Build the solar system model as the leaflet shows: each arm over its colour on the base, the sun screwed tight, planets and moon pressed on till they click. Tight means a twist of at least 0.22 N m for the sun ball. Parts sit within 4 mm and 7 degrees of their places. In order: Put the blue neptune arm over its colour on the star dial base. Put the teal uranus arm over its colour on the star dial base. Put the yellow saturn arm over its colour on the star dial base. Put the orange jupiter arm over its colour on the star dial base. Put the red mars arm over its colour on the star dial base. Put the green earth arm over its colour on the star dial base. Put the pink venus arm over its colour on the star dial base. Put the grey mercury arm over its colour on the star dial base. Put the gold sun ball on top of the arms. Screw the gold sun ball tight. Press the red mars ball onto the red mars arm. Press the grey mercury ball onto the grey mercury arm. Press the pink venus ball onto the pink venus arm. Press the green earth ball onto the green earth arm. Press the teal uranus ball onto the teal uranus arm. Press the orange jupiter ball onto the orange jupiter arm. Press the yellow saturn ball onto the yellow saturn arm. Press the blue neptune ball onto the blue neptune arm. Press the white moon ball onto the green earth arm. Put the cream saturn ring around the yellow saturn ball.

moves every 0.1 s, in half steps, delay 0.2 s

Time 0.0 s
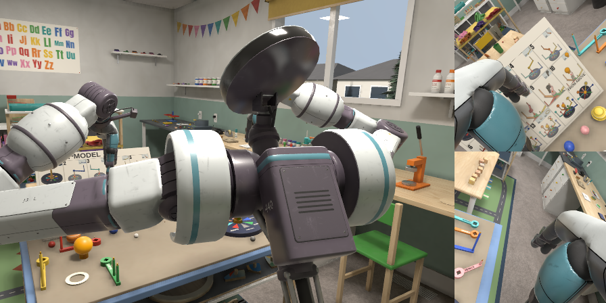C511 R530555577500600500472500596119t521486652i530630654m506630655e645542541 L403568516500600501529501404119t522514652i530370654m506370654e358574408

hold
R500496500 L500496500
R500488500e495500503 L500488500e500482494
R501474498e492496503 L500476500e499468492
R500464497e493484502 L500464497e499458492
R500456497e492476501 L501456498e500460500
R500446500e490468502 L500446500e502456504
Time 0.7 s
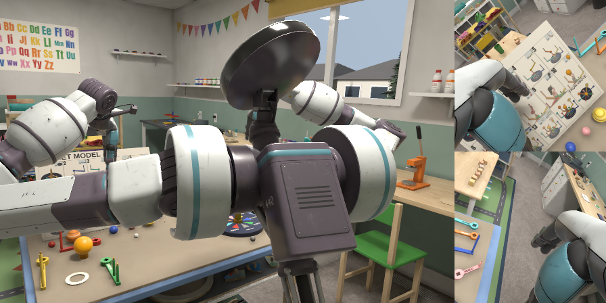C511 R530550577500600500471500596119t521486652i530630654m506630655e643541542 L403563515500600501529501404119t522514652i530370654m506370654e358569407

R500444500e493464499 L499444502e502454504
R500450500e494462498 L500448500502500501500e502454501
R500456500e497462497 L501454498e501456498
R500460500e498464496 L501460498e501462498
R500458500503500500500e498464496 L500460500e502462501
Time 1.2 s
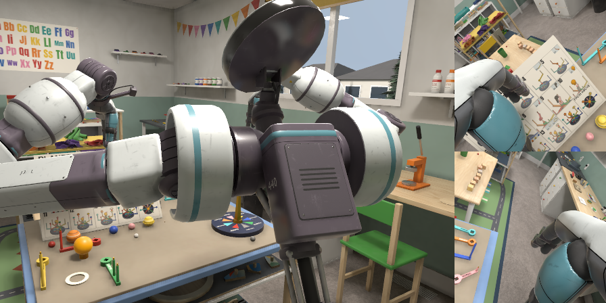C511 R530535577500600500472500596119t521486652i530630654m506630655e641531542 L403548515499600501529502404119t522514652i530370654m506370654e358557408

R500458500e498464496 L499458502e502462501
R500458500e497464497 L500456500e502460501
R500458500e498462496 L500458500e501460498
R500456500e498460496 L500458500e503460500
R500452500e498456496 L500454500e503458500
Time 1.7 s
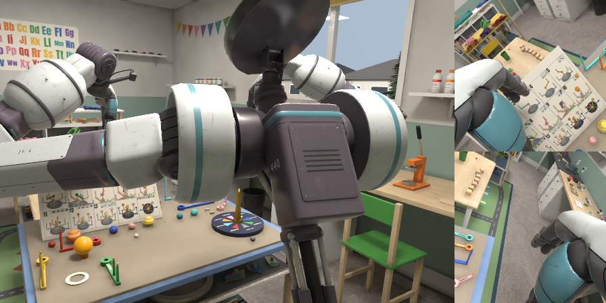C511 R530525577500600501471499596119t521486652i530630654m506630655e641521541 L403538515499600501529502404119t522514652i530370654m506370654e359547408

R500452500e500454494 L502452501e501454498
R500454500e500456494 L502452501e501454498
R500456500e500458494 L500454500e503456497
R500454500e499454492 L500454500e504456495
R500456500e501454490 L500454500e504454495
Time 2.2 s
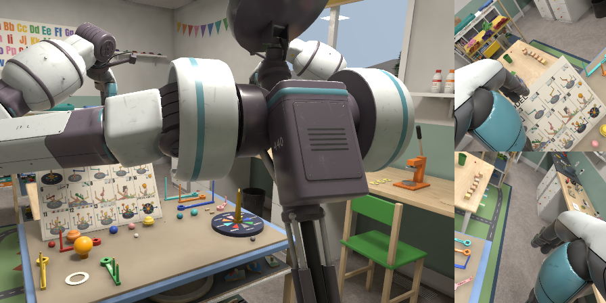C511 R530512577500600501472499596119t521486652i530630654m506630655e640510539 L403526515499600501529502404119t522514652i530370654m506370654e359535408

R500460500e502454488 L500458500e505454491
R499468502e503458487 L500468500e505454485
R499482502499500502500e502470488 L500482500498500499500e505466485
R499496502497500500500e498490496 L499496502
R500506503 L500504503
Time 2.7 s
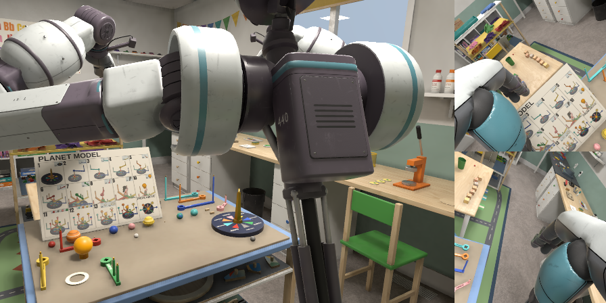C511 R530503577500600500471500596119t521486652i530630654m506630655e640499536 L403517515500600501529501404119t522514652i530370654m506370654e361524406

L500502503
hold
hold
hold
hold
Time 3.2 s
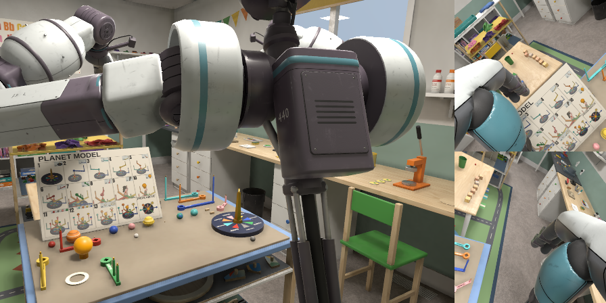C511 R530504577500600499471501596119t521486652i530630654m506630655e640499536 L403517516500600501529501404119t522514652i530370654m506370654e361524406

Li501500500m501500500
Li503500500m502500500
Lm503500500
Li503500500
hold
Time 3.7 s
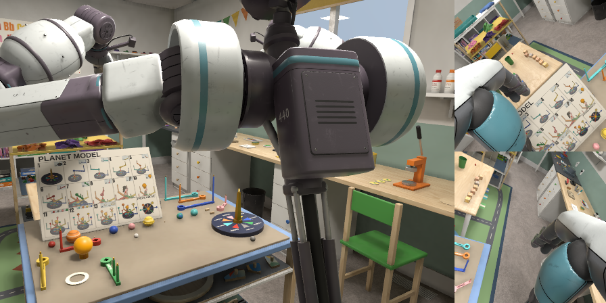C511 R530504577500600499471501596119t521486652i530630654m506630655e640499536 L403517516500600501529501404119t522514652i532371654m508370654e361524406

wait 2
R500500503 L503500497i500501500
R510510516 L513500479t500497501i500506501m500504500
R521522534 L529500457t500493501i500510501m500507500
R537538558 L553500429t500490501i500511500m500510500
R550548580 L573506418t500489501i500511500m500511500
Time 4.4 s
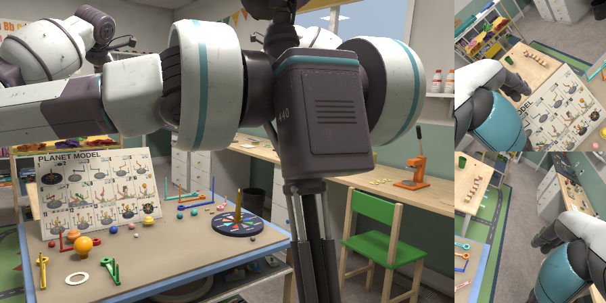C511 R531506579500600499471501596119t521486652i530630654m506630655e642501535 L404517513500600501529501404119t522512652i534375654m509372654e360522402

R558556592 L593524443t500490500i500510500m500511500
R560560596 L602542485498498499500t500489500i500510500m500511500
R555564599 L591552541t500489500i500511500m500511500
R550562598 L573554581497498500500t500489500i500511500m500511500
R552560597 L563556601497498500500t500489500i500511500m500511500e530544644
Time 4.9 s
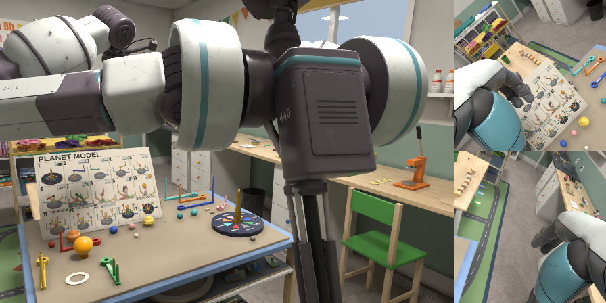C511 R546520603500600499471501596119t521486652i530630654m506630655e649508531 L428524502500600502530502405081t522494653i534394655m509390654e361526408

R559558595 L564556604497496500500t500490500i500511500m500511500e525508619
R561558592504500501500 L565554603500496500500t500491500i500511500m500511500e530508610
R560560593 L565554603t500491500i500505500m500511500e535510604
R556564595 L564558607503498500500t500491500i500505500m500505500e542520602
R550558593 L560558612503498500500t500492500m500505500e552530599
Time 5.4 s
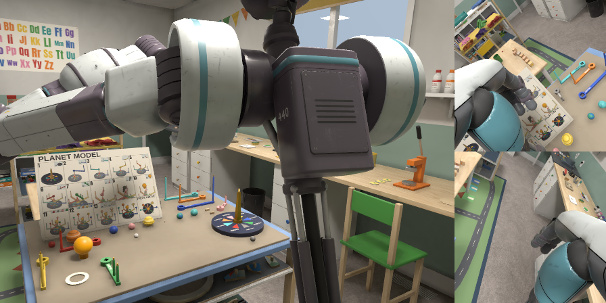C511 R560536628500600499471501596119t521486652i530630654m506630655e650513529 L445539529500600499532499405050t522479653i534410655m509408654e369533442

R540548573 L561560610501498498500t500497499i500505499m500503499e561544594
R531530550 L561556607503498500500t500501500i500501500m500501500e564538589
R516512524 L564556604503496500500t500499500m500501500e566532583
R506504508 L564558604t500492499i500502500m500503500
L564556607503498500500t500499500i500499500m501500500
